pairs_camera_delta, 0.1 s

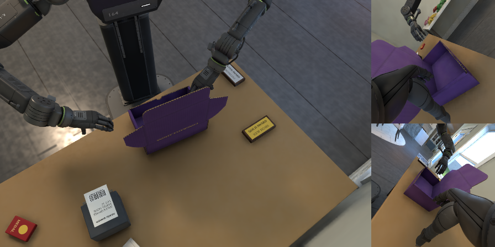R -298 15 1006, 18 52 84, 95 -30 -1, 81, tips 13 -9 104, 18 87 105, 3 87 105, -11 88 102, -23 87 86. L 58 -112 1100, 3 61 79, 81 -47 34, 81, tips 12 9 104, 18 -86 105, 4 -87 105, -11 -87 102, -24 -88 86. Base. Camera 1038, 1 -47 -88

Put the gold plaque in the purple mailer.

R: position x=-22 y=+8 z=-6 rotation rx=+0.3 ry=+0.3 rz=-0.2 thumb thumb_x=+0 thumb_y=+1 thumb_z=+1 index index_x=+0 index_y=+0 index_z=+0 middle middle_x=+0 middle_y=+0 middle_z=+0 ring ring_x=+0 ring_y=+0 ring_z=+0 little little_x=+0 little_y=+0 little_z=+0 | L: position x=+27 y=-20 z=+6 rotation rx=+0.6 ry=-6.1 rz=-10.3 thumb thumb_x=+0 thumb_y=-1 thumb_z=+0 index index_x=+0 index_y=-1 index_z=+0 middle middle_x=+0 middle_y=+0 middle_z=+0 ring ring_x=+0 ring_y=+0 ring_z=+0 little little_x=+0 little_y=+0 little_z=+0 | base forward=+0 left=+0 turn_left=+0.0
